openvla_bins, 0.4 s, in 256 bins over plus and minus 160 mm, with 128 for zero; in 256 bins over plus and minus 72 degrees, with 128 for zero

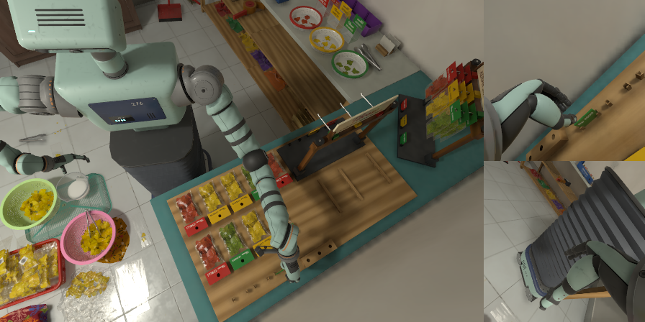R -735 21 1060, -4 42 91, 77 -56 29, 81, tips 13 -10 103, 18 89 104, 3 90 105. L 147 365 795, -4 41 91, -49 -81 34, 17, tips 12 -24 105, 18 -54 105, 3 -54 106. Base. Camera 1749, 4 -41 -91

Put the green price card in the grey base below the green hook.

128 128 128 128 128 128 255 128 128 128 128 128 128 128 128 128 126 138 155 128 128 129 52 128 127 128 128 128 128 128 128 128 128 128 128
